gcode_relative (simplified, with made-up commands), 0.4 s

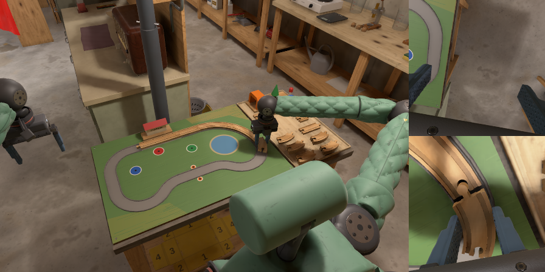R 636 -357 47, 0 0 -100, -26 -96 0, 39. L 618 484 363, 0 0 -100, -1 100 0, 110. Base. Camera -121 265 965, 67 -29 -68, -41 -91 -2

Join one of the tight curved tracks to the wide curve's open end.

T1 G91 G1 X1.4 Y0.5 Z-2.4 A0.5 B0.5 C0.5 S25.3
